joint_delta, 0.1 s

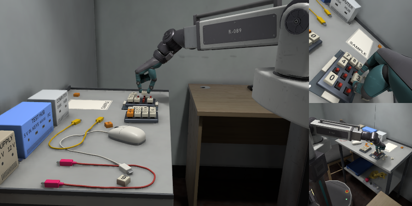R joints 71 81 53 33 -60 -62, 332 -520 59, 0 0 -100, 94 -33 0, 0, tips 15 33 122, 16 63 122, 7 32 71, -8 28 65, -17 31 57. Torso joints 692. Base. Camera 622 562 350, -28 -91 -29, -96 29 2

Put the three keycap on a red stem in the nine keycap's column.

R500498500499503502500t502513495i502487497m500500500r500500499l501500501 B500500500
